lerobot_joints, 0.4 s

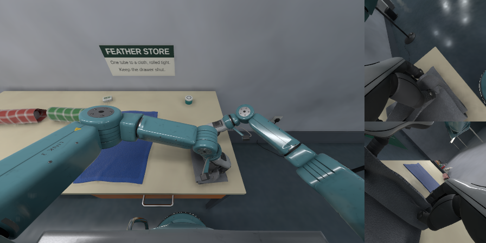R joints 47 33 -48 81 101 -69 -73, 466 -103 861, -3 31 -95, -9 95 31, 4, tips 16 43 121, 19 64 126, 4 60 125. L joints 78 0 -100 96 64 -60 16, 322 -124 861, -2 23 -97, -9 97 23, 0, tips 19 -40 123, 25 -56 125, 3 -55 124. Torso joints 319. Base. Head 0 49. Camera 142 0 1372, 66 0 -75, 0 -100 0
{"right_j1.pos": 47.1, "right_j2.pos": 33.2, "right_j3.pos": -48.3, "right_j4.pos": 80.6, "right_j5.pos": 101.2, "right_j6.pos": -69.2, "right_j7.pos": -73.5, "right_grip.pos": 4, "right_thumb_x.pos": 16.5, "right_thumb_y.pos": 43.1, "right_thumb_z.pos": 121.4, "right_index_x.pos": 19.1, "right_index_y.pos": 63.5, "right_index_z.pos": 125.9, "right_middle_x.pos": 4.5, "right_middle_y.pos": 59.9, "right_middle_z.pos": 125.0, "left_j1.pos": 78.4, "left_j2.pos": -0.4, "left_j3.pos": -99.7, "left_j4.pos": 95.7, "left_j5.pos": 64.0, "left_j6.pos": -60.0, "left_j7.pos": 16.2, "left_grip.pos": 0, "left_thumb_x.pos": 18.8, "left_thumb_y.pos": -40.1, "left_thumb_z.pos": 123.3, "left_index_x.pos": 24.8, "left_index_y.pos": -56.4, "left_index_z.pos": 125.3, "left_middle_x.pos": 3.3, "left_middle_y.pos": -54.5, "left_middle_z.pos": 124.3, "t1.pos": 319.3, "forward.pos": 0.0, "left.pos": 0.0, "turn_left.pos": 0.0, "pan.pos": 0.1, "tilt.pos": 48.8}

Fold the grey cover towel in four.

{"right_j1.pos": 45.2, "right_j2.pos": 33.1, "right_j3.pos": -46.8, "right_j4.pos": 76.3, "right_j5.pos": 103.8, "right_j6.pos": -69.9, "right_j7.pos": -79.0, "right_grip.pos": 0, "right_thumb_x.pos": 18.6, "right_thumb_y.pos": 64.7, "right_thumb_z.pos": 110.5, "right_index_x.pos": 19.7, "right_index_y.pos": 39.1, "right_index_z.pos": 116.0, "right_middle_x.pos": 4.6, "right_middle_y.pos": 51.0, "right_middle_z.pos": 120.5, "left_j1.pos": 75.1, "left_j2.pos": -4.1, "left_j3.pos": -98.9, "left_j4.pos": 89.8, "left_j5.pos": 62.9, "left_j6.pos": -61.7, "left_j7.pos": 13.7, "left_grip.pos": 0, "left_thumb_x.pos": 19.8, "left_thumb_y.pos": -69.1, "left_thumb_z.pos": 109.3, "left_index_x.pos": 19.3, "left_index_y.pos": -36.0, "left_index_z.pos": 115.5, "left_middle_x.pos": 4.2, "left_middle_y.pos": -46.9, "left_middle_z.pos": 120.5, "t1.pos": 320.0, "forward.pos": 0.0, "left.pos": 0.0, "turn_left.pos": 0.0, "pan.pos": 0.2, "tilt.pos": 48.8}
